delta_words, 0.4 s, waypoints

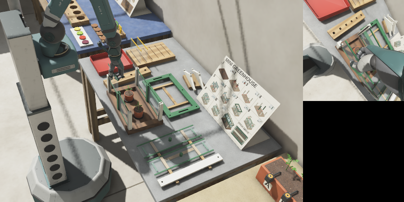R -166 1042 1275, -43 82 -38, 65 57 50, 0, tips 25 61 114, 22 67 93, 5 67 100. Base. Camera 1233, 3 68 73, 100 -5 0

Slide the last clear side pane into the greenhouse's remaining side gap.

R down 46 away 2 tipaway 0t502509493i500498501m500499500 B500500500
